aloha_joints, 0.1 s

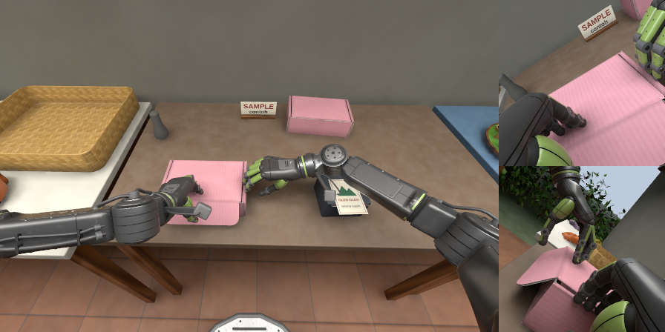R joints 49 36 -64 83 126 -51 -78, 462 -18 75, -1 54 -84, 0 84 54, 32, tips 15 24 125, 21 71 126, 4 70 125, -12 70 122, -27 72 109. L joints 58 55 -85 137 17 -76 90, 404 140 90, 14 -15 -98, -99 0 -15, 67, tips 15 -11 126, 20 -89 128, 4 -97 125, -13 -93 122, -27 -95 107. Torso joints 426. Base. Head 0 49. Camera 99 0 592, 66 0 -75, 0 -100 0
[1.014, 0.968, -1.483, 2.385, 0.301, -1.320, 1.569, 0.70, 0.015, -0.011, 0.126, 0.020, -0.089, 0.128, 0.004, -0.097, 0.125, -0.013, -0.093, 0.122, -0.027, -0.095, 0.107, 0.861, 0.624, -1.123, 1.450, 2.198, -0.885, -1.368, 0.33, 0.015, 0.024, 0.125, 0.021, 0.071, 0.126, 0.004, 0.070, 0.125, -0.012, 0.070, 0.122, -0.027, 0.072, 0.109, 0.426, 0.000, 0.000, 0.000, 0.002, 0.850]

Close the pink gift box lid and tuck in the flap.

[1.002, 0.964, -1.504, 2.377, 0.275, -1.310, 1.580, 0.52, 0.015, -0.017, 0.125, 0.020, -0.089, 0.126, 0.004, -0.092, 0.126, -0.012, -0.092, 0.122, -0.027, -0.095, 0.107, 0.862, 0.619, -1.133, 1.442, 2.186, -0.884, -1.366, 0.17, 0.015, 0.024, 0.125, 0.021, 0.062, 0.124, 0.004, 0.070, 0.125, -0.012, 0.071, 0.122, -0.027, 0.072, 0.109, 0.426, 0.000, 0.000, 0.000, 0.002, 0.850]
